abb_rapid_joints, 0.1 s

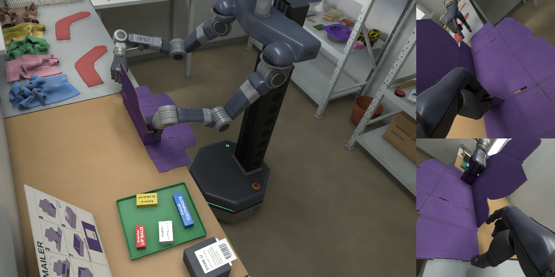R joints 41 50 -31 57 82 -92 -78, 566 -257 52, 12 34 -93, 32 87 36, 52, tips 15 1 125, 15 92 125, 6 43 74, -10 40 66, -21 39 60. L joints -7 45 15 72 29 -110 -79, 541 110 49, 6 0 -100, -9 100 -1, 0, tips 13 -36 124, 17 -47 124, 6 -45 63, -10 -43 56, -22 -42 51. Torso joints 532. Base. Camera 884 1058 1087, -38 -59 -72, -89 45 10
T_ROB_R: MoveAbsJ [41.3,50.0,-31.0,56.8,81.7,-92.1,-77.7], vmax, fine, tool0;
T_ROB_R: g_MoveTo 51.7;
T_ROB_R: Set_thumb [15.1,1.1,124.7];
T_ROB_R: Set_index [15.3,92.1,125.3];
T_ROB_R: Set_middle [6.3,43.4,74.2];
T_ROB_R: Set_ring [-9.8,40.2,66.3];
T_ROB_R: Set_little [-21.2,39.1,59.8];
T_ROB_L: MoveAbsJ [-6.9,45.2,15.1,72.0,28.6,-110.0,-78.8], vmax, fine, tool0;
T_ROB_L: g_MoveTo 0.0;
T_ROB_L: Set_thumb [13.0,-36.1,123.7];
T_ROB_L: Set_index [17.4,-46.5,124.1];
T_ROB_L: Set_middle [6.4,-44.7,62.9];
T_ROB_L: Set_ring [-10.1,-43.0,55.9];
T_ROB_L: Set_little [-21.8,-41.6,51.2];
Set_torso [531.5];
Set_base [0.0,0.0,0.0];

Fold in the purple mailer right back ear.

T_ROB_R: MoveAbsJ [37.1,54.0,-30.2,47.5,82.8,-90.5,-82.4], vmax, fine, tool0;
T_ROB_R: g_MoveTo 51.8;
T_ROB_R: Set_thumb [15.2,0.8,124.7];
T_ROB_R: Set_index [15.3,91.9,126.0];
T_ROB_R: Set_middle [6.3,43.4,75.0];
T_ROB_R: Set_ring [-9.9,40.9,65.9];
T_ROB_R: Set_little [-21.0,39.1,59.9];
T_ROB_L: MoveAbsJ [-6.7,44.9,15.0,69.2,28.2,-108.6,-79.9], vmax, fine, tool0;
T_ROB_L: Set_thumb [18.9,-66.8,109.6];
T_ROB_L: Set_index [24.4,-16.5,105.4];
T_ROB_L: Set_middle [6.4,-44.7,62.8];
T_ROB_L: Set_ring [-10.3,-43.3,55.6];
T_ROB_L: Set_little [-21.2,-40.7,52.1];
Set_torso [530.5];
